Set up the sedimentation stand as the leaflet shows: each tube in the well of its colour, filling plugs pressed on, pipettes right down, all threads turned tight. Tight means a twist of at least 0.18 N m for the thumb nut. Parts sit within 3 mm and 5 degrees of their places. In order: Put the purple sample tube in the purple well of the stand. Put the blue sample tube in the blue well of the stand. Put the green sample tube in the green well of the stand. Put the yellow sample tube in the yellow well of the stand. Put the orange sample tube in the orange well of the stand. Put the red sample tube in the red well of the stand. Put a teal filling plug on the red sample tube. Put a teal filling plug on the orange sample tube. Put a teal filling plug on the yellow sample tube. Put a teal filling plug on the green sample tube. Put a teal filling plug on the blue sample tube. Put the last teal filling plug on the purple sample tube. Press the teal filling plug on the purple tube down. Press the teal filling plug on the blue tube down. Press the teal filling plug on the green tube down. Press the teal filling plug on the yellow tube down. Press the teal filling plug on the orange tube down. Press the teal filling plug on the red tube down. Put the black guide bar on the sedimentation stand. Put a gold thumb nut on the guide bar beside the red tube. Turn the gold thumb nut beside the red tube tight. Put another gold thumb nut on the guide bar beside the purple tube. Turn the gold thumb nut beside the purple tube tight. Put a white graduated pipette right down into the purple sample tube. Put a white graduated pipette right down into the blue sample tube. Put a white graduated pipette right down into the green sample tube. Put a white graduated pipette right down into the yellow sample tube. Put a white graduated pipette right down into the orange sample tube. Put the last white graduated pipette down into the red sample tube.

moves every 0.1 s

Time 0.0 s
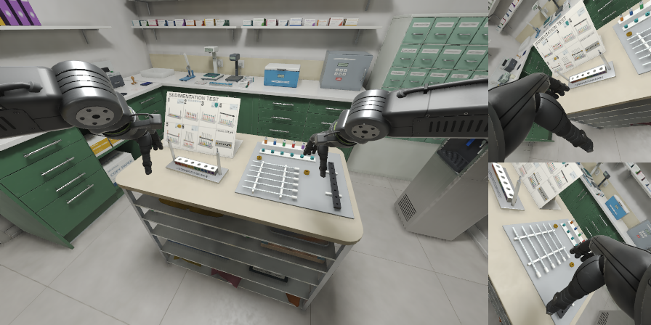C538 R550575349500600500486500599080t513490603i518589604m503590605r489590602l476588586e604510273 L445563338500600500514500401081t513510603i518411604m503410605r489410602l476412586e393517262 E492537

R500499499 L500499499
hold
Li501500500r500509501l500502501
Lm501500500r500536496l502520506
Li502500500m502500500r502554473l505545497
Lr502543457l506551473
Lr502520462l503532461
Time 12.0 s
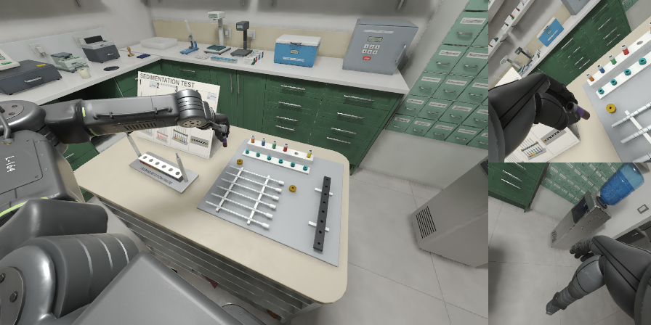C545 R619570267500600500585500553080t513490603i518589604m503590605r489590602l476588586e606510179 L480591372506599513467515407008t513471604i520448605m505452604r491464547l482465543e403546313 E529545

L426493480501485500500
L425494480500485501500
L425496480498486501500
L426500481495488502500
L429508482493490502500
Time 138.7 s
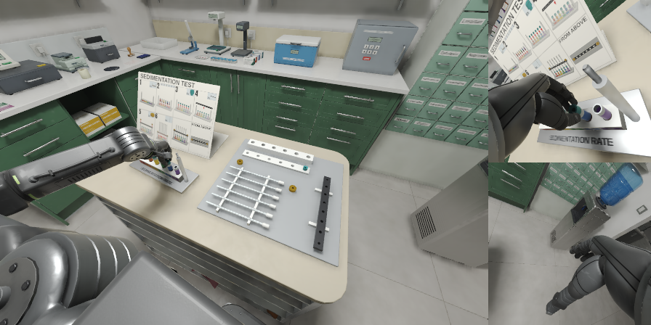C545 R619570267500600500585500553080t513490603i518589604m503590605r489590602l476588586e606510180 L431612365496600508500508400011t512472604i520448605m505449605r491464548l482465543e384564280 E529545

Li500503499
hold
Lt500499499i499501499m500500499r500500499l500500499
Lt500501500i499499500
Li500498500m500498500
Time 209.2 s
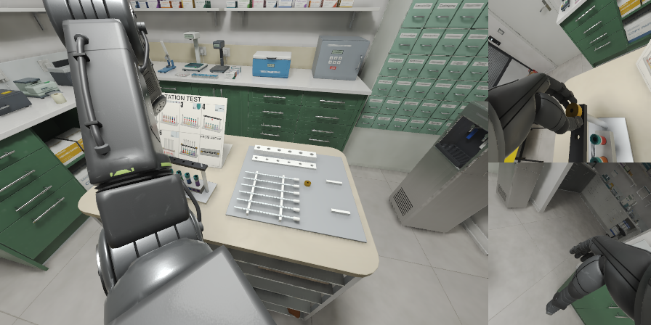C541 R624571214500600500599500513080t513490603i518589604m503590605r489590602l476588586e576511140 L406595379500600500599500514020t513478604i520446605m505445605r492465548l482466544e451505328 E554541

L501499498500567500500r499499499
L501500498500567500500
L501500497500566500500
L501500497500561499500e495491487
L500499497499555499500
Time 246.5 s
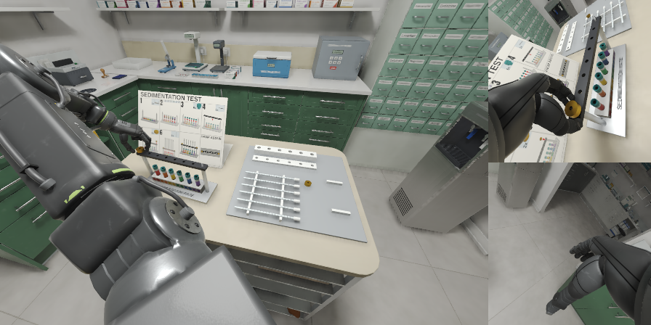C541 R624571214501600500599499513080t513490603i518589604m503590605r489590602l476588586e577511140 L406596379500600500411500455031t512481604i519436605m505439605r492466548l482466543e417521314 E554541

L500498498501442500500i501501500r500500503l500501502
L501498498501434500500t501501500i501502500m500499500l500501504
L501498498500429500500t501501500r499499504l500501504
L500498498500427500500i500501500r500500504
L500499498500427500500r500501504
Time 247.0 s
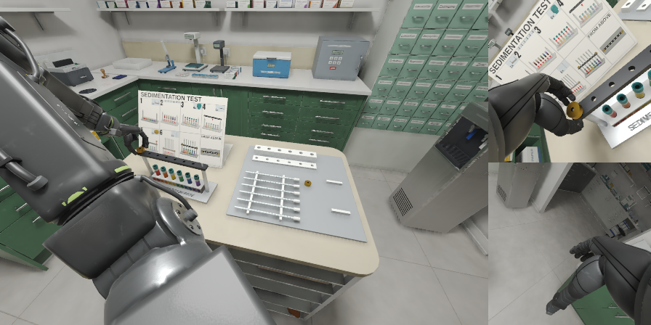C541 R624571214501600500599499513080t513490603i518589604m503590605r489590602l476588586e577511141 L406595380500600500478500403032t512482604i520438605m505438605r492465552l482467547e424505306 E554541

L500499497500427501500l500500501
L500500497500430501500l500500501
L500500498500438501500r500500501l500500501
L500500499500447501500l500500501
L500500500500460501500
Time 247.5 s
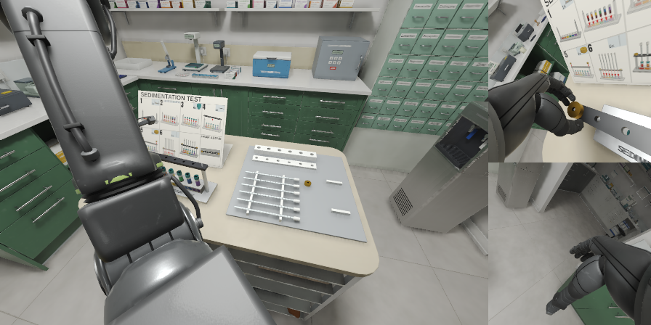C541 R624571214501600500599499513080t513490603i518589604m503590605r489590602l476588586e577511141 L406595379501600500564499423032t513483604i520438605m505438605r492466555l482467549e451497320 E554541

L501501500501475501500l501500501
hold
hold
L498500498500499500500
hold
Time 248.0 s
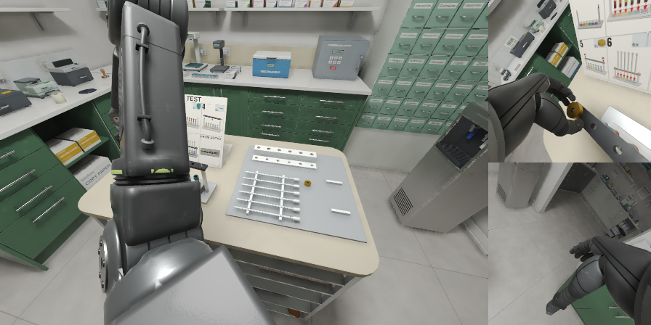C541 R624571214501600500599499513080t513490603i518589604m503590605r489590602l476588586e576511140 L406595379500600500579500439032t513483604i520438605m505438605r492466555l482467550e467502330 E554541

hold
hold
L500500499t500496500i500506500m500505500
hold
L499501498t500496500i500506500
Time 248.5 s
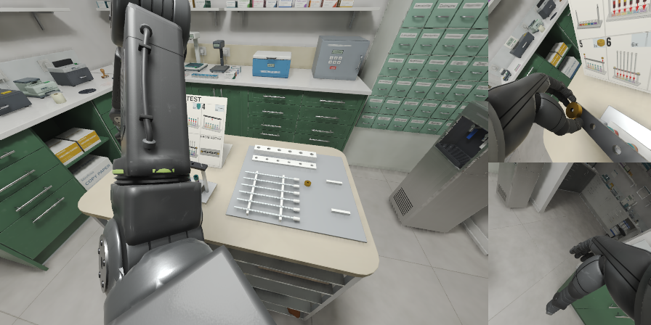C541 R624571214500600500599500513080t513490603i518589604m503590605r489590602l476588586e576511140 L406595379500600500579500438025t513480604i520442606m505442605r492466555l482467550e467502330 E554541

Lt500497500i500505500m500505500
Lt500497500i500502500
L500500499500502500500t500498500i499502499m500501500
L499499499500510500500t501494499i499504499m500501499r500500498l500500499
L499500499500521500500t501493498i499505498l500500498
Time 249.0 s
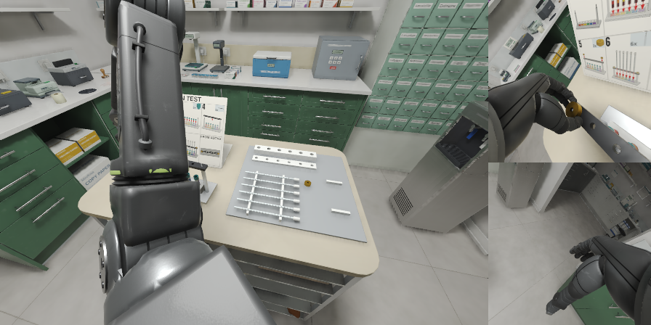C541 R624571214500600500599500513080t513490603i518589604m503590605r489590602l476588586e576511140 L406596379500600500577500436021t513478604i520444605m505445605r492466555l482467549e464501328 E554541

L499500499500536500500t501492498i500507499m500504499r500500497
L499500499500548500500t500492498l500500498
L499500499500557500500r500500498l501500498
L500500499501561500500r500500498e434518461
L500500499501563499500t499491498i498507498r500500498l500500498
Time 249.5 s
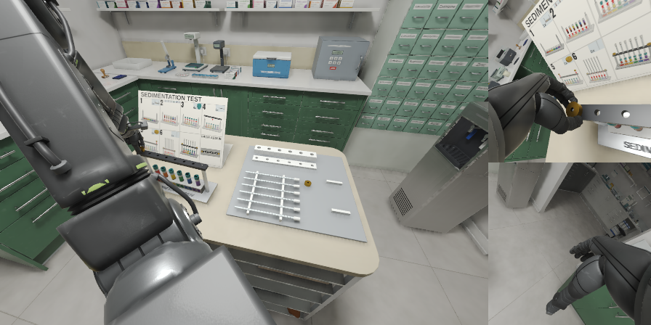C541 R624571214500600500599500513080t513490603i518589604m503590605r489590602l476588586e577511141 L406596380500600500525500403019t513478604i521445606m505446605r492467552l483467546e433500310 E554541

L500500498500563499500t500489498m500504499r500500498
L499500498500563500500t500488497m500504498r500500498l500500498
L499500498500564500500r500499498l500499498
L499500498500564500500i499507498
L498500498500563500500
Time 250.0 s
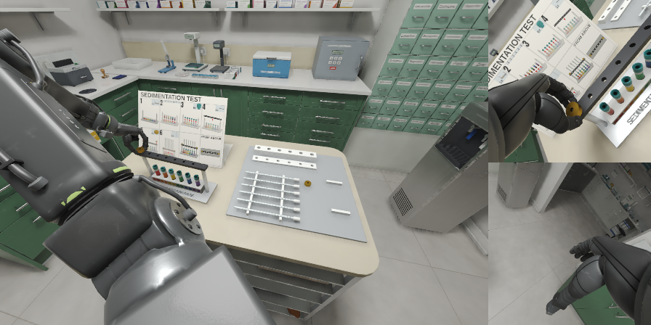C541 R624571214500600500599500513080t513490603i518589604m503590605r489590602l476588586e577511140 L406596380500600500441500420019t513477604i520445606m506446605r492466549l482466544e420512308 E554541

L498500498500559500500t500489497r499499499l500499499
L498500498499552500500
L499500498499536500500
hold
Li499509497r500499499
